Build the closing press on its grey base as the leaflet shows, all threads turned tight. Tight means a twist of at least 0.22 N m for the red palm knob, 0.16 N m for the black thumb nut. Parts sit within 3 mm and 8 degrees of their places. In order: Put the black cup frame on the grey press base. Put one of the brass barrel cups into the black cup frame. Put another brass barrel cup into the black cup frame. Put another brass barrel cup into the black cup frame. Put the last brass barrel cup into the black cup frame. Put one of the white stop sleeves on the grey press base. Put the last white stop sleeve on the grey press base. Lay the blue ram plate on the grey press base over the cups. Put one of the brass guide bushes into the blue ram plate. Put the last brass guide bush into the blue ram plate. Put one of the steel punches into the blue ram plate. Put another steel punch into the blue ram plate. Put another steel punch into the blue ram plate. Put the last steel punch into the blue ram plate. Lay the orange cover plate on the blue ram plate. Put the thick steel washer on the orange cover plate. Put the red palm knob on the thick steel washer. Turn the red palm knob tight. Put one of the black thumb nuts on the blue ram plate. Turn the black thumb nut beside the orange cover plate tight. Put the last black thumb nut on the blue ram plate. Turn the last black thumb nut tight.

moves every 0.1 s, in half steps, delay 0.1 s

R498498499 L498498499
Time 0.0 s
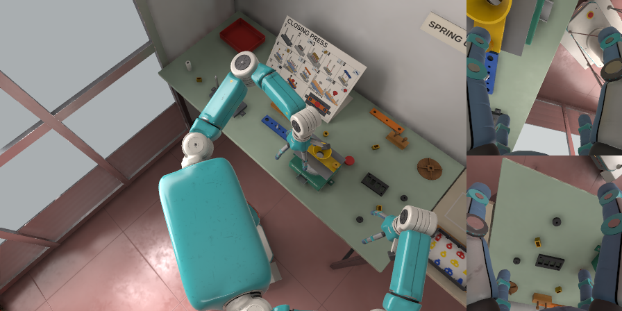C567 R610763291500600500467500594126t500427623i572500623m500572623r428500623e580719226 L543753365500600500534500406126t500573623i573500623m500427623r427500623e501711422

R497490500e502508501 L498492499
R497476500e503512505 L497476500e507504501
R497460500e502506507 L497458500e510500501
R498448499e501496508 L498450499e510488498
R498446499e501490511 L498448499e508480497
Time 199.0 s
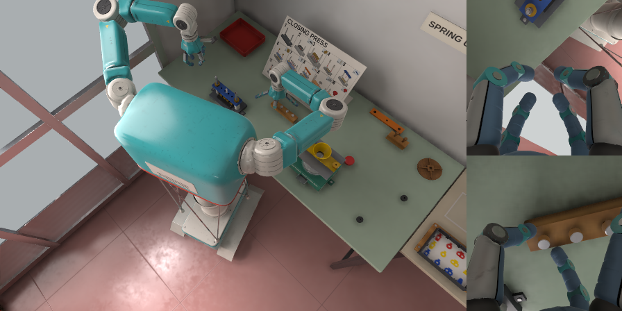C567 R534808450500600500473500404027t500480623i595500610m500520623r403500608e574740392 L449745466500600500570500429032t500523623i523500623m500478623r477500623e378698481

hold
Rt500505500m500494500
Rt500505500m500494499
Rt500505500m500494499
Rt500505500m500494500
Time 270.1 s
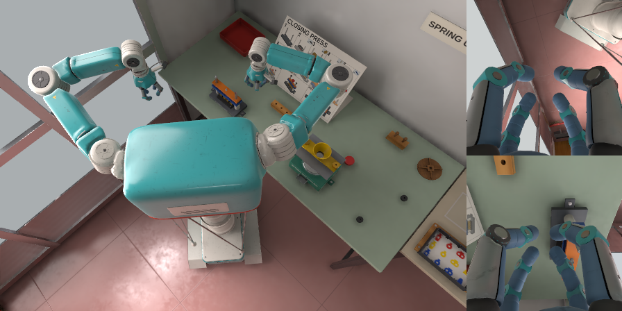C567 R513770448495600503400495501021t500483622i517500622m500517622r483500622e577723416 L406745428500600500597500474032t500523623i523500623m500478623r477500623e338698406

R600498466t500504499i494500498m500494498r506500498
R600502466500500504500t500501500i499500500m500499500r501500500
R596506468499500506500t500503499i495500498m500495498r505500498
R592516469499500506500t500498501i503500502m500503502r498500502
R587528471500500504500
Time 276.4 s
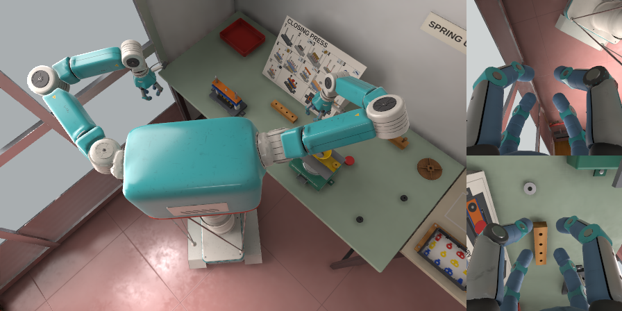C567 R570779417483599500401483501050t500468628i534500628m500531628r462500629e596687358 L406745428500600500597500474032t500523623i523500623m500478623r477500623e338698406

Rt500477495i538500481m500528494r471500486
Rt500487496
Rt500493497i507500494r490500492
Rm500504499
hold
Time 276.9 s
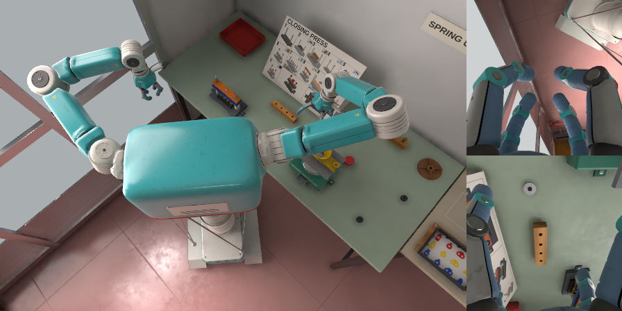C567 R570779417483599500401483501126t500428623i595500609m500572623r408500612e595687358 L406745428500600500597500474032t500523623i523500623m500478623r477500623e338698406

R502520500500494496500t500509500m500491500
R506558501503480488500t500513500m500488500
R510588501504472482500t500512500m500489500
R510596501502470478500t500509500m500490500
R508594501502474482500t500507500m500489500
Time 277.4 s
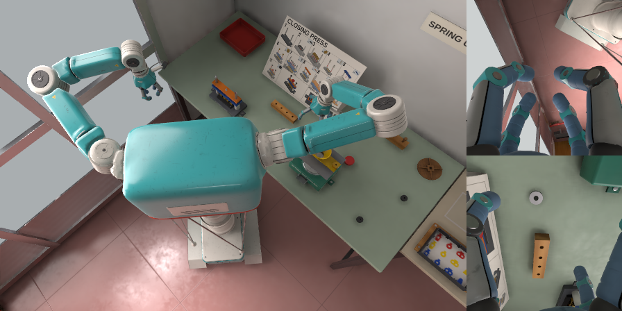C567 R572790417490600500401490489110t500439623i596500608m500562624r404500608e598694362 L406745428500600500597500474032t500523623i523500623m500478623r477500623e338698406

R506590501501484488500t500505500m500489500
R504568498501492494500t500505500m500490500
R500530500t500506500m500489499
R500504498t500507500m500489495
Rt500508500m500488492
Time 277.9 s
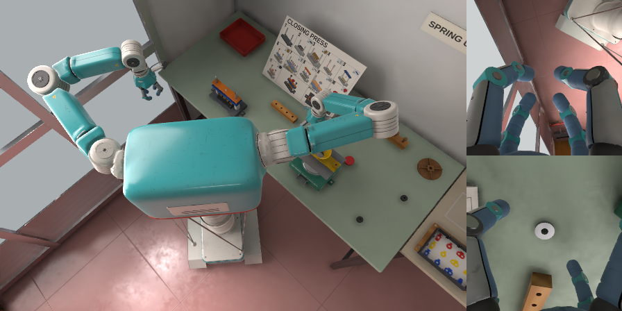C567 R573810417499600499403499475085t500448623i596500608m500547623r404500608e602710369 L406745428500600500597500474032t500523623i523500623m500478623r477500623e338698406

Rt500508499m500487489
Rt500507497m500488492
Rt500508494m500489495
Rt500510491m500497498
Rt500512491m500496499
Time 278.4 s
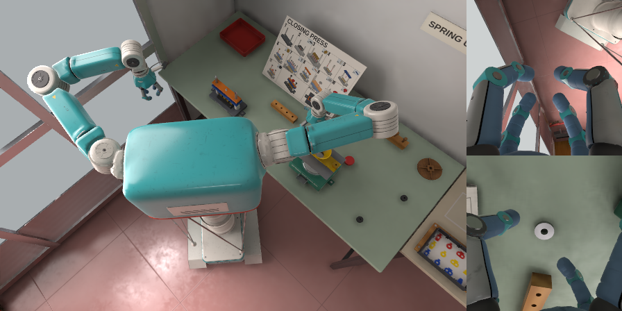C567 R573810417500600499403500475054t500460620i596500608m500528612r404500608e602710369 L406745428500600500597500474032t500523623i523500623m500478623r477500623e338698406

Rt500510494
Rt500508497
Rt500502501
Rt500496502i497500502m500495498r502500502
Rt500498499i501500500m500499500r499500500
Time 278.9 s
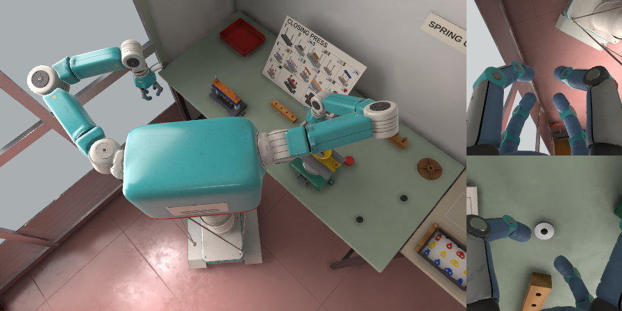C567 R573810417500600500403499475037t500474612i596500608m500524611r404500608e602710369 L406745428500600500597500474032t500523623i523500623m500478623r477500623e338698406

R500506500t500504498
R498522500t500505498m500502501
R498534500
R500538500
R500530498
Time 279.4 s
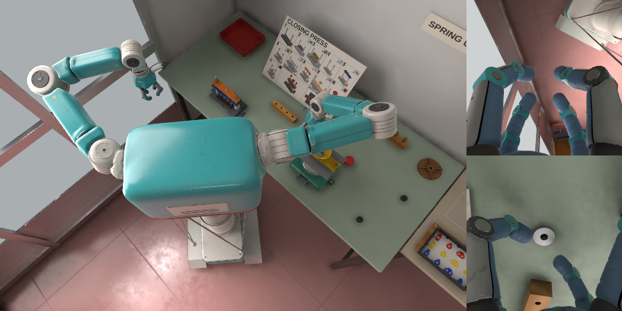C567 R573814417499600499403499475034t500476611i597500608m500523611r404500609e602714370 L406745428500600500597500474032t500523623i523500623m500478623r477500623e338698406

R500516498
hold
Rt500499501r499500499
R498502498500500500500t500501500i497500502m500497499r501500500
Rt500502500i495500504m500496499r503500502
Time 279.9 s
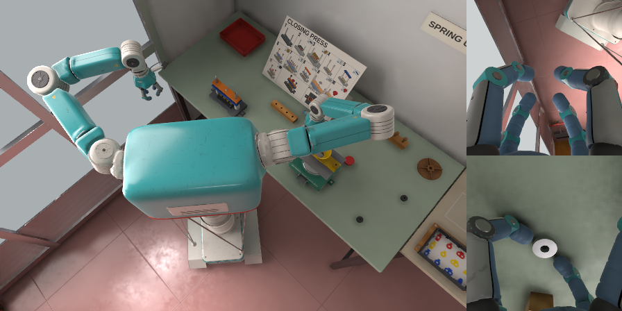C567 R573818417500600500403500475034t500476610i597500608m500523610r405500609e602717371 L406745428500600500597500474032t500523623i523500623m500478623r477500623e338698406

Ri495500504r504500503
Rt500502500i495500504m500497499r503500503
R500502496t500498502i501500500m500503502r497500498
Rt500503501i502500498m500497502r496500496
Rr497500497
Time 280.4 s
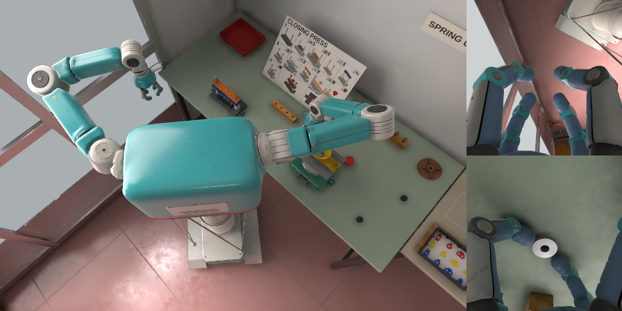C567 R573818417500600500403500475028t500479610i594500610m500520609r407500611e602717371 L406745428500600500597500474032t500523623i523500623m500478623r477500623e338698406

Rt500504501
Rt500503501m500496501
Rt500503501m500496501
Rt500499500m500499500
Rt500501499i499500501m500497498r503500503
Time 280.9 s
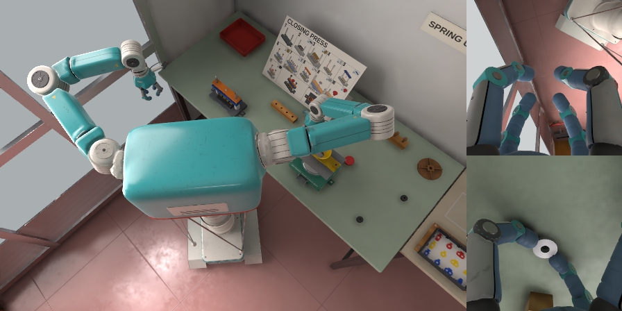C567 R573818417500600500403500475020t500483610i596500608m500516610r404500608e602717371 L406745428500600500597500474032t500523623i523500623m500478623r477500623e338698406

Ri497500503m500496498r505500504
R500498496t500503499i496500504r505500504
R500488496t500502500i495500504r505500504
R500474498i495500504r505500504
R500452500t500503499i495500504m500496498r505500504
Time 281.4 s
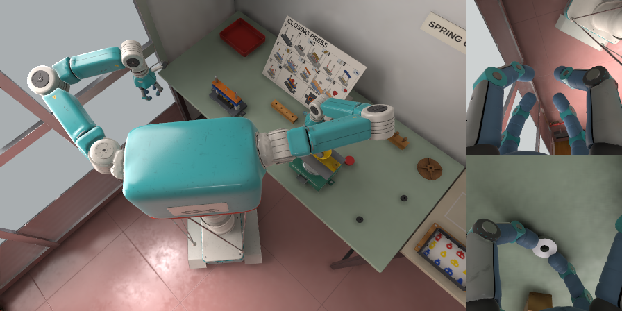C567 R573817416500600500403500475019t500483610i593500611m500515610r408500612e602716370 L406745428500600500597500474032t500523623i523500623m500478623r477500623e338698406

R500450500i494500504m500496498r506500504
R498472498r506500504
Ri494500504
R500498500i494500503m500495498r504500502
Ri494500503
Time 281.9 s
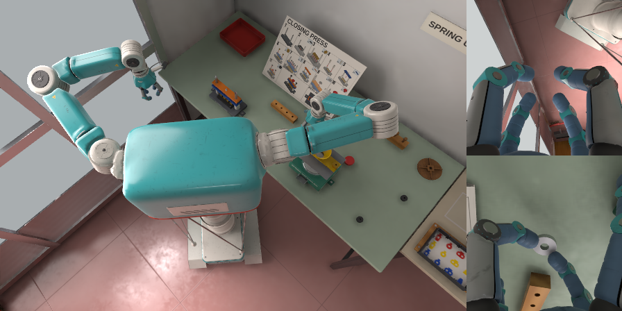C567 R573810417500600500403500475019t500483610i585500617m500515610r416500618e602710369 L406745428500600500597500474032t500523623i523500623m500478623r477500623e338698406

Rr503500501
R498492500500498500500t500504498i498500501r503500501
R479464508500488500500
R456428518502474502500
R443410522502468502500
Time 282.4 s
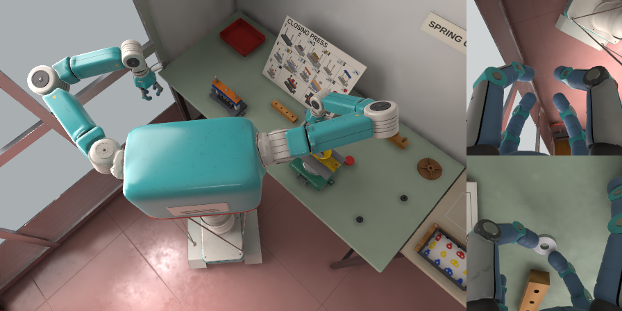C567 R571807417500600500404500472018t500483611i579500620m500515611r421500620e602709369 L406745428500600500597501474032t500523623i523500623m500478623r477500623e338698406

R441410524500466502500
R439418526500466502500
R435428529500466502500
R428440531502466502500
R422454534502466502500e487540565
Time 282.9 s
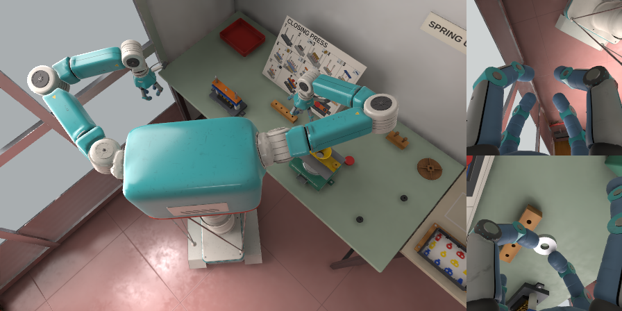C567 R555785425498600500417498444018t500484611i579500620m500515611r421500620e601707373 L406745428500600500597500474032t500523623i523500623m500478623r477500623e338698406

R414468537502468502500e477552584
R409478541502468500500
R405488542502466502500
R401496542502466502500
R401496544504468502500
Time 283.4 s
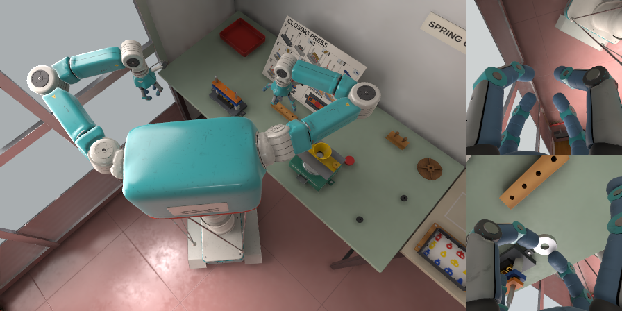C567 R529777437496600500442498419018t500484611i579500620m500515611r421500620e590724400 L406745428500600500597501474032t500523623i523500623m500478623r477500623e338698406

R401496544504468502500
R401496542502466502500
R401496542502466502500m500494496
R401496544504466500500
R401496542504468502500
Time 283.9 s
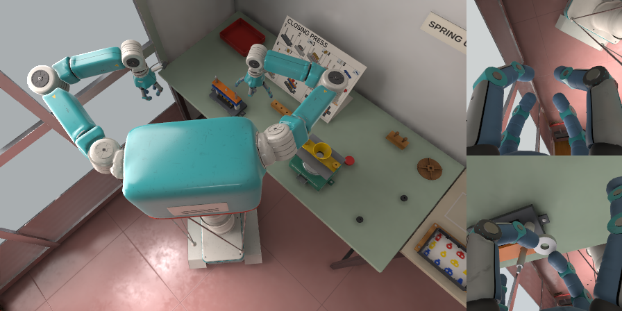C567 R505777448494600500467499406018t500484611i579500620m500515611r421500620e573731418 L406745428500600500597501474032t500523623i523500623m500478623r477500623e338698406

R399496542502468502500
R403498540502468502500
R424516532502474502500
R450540521502482500500
R473554509
